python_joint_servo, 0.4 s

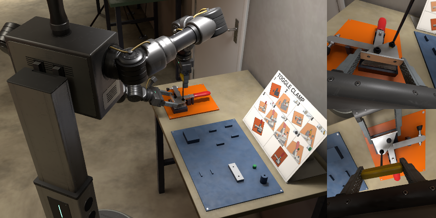R joints 99 30 -121 96 -63 5 -152, 541 -262 1044, 0 0 -100, 80 60 0, 79. L joints 28 -4 -69 68 4 -21 -153, 528 -210 923, 58 -70 -40, -77 -64 0, 85. Torso joints 909. Camera -900 -823 2086, 71 33 -62, 41 -91 -2
right.servo_j([1.730, 0.528, -2.117, 1.668, -1.092, 0.092, -2.658])
right.gripper.move(0.079)
left.servo_j([0.488, -0.078, -1.205, 1.186, 0.077, -0.370, -2.667])
left.gripper.move(0.085)
torso.move(0.909)

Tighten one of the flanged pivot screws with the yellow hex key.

right.servo_j([1.717, 0.524, -2.123, 1.659, -1.085, 0.078, -2.663])
right.gripper.move(0.060)
left.servo_j([0.487, -0.077, -1.204, 1.187, 0.078, -0.371, -2.666])
left.gripper.move(0.080)
